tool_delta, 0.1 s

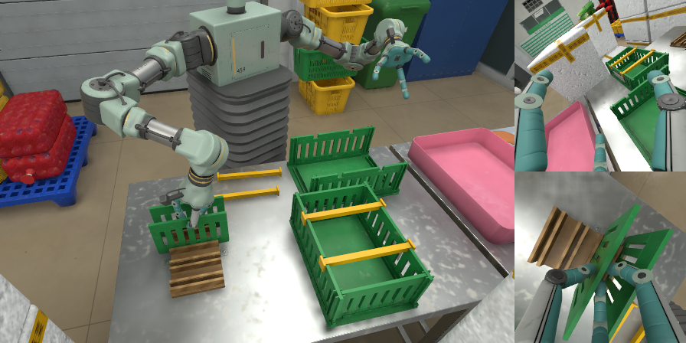R -187 646 529, -30 95 -6, -21 0 98, 20, tips 0 -17 147, 15 9 147, -17 10 147. L 449 419 904, -7 29 -96, -100 -2 6, 142, tips 0 82 147, 71 -41 147, -71 -41 147. Base. Camera 776, 0 67 75, 100 1 0

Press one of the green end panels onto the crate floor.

R500500502500500500480t500505500i495497500m504497500 L500500500 B500500500
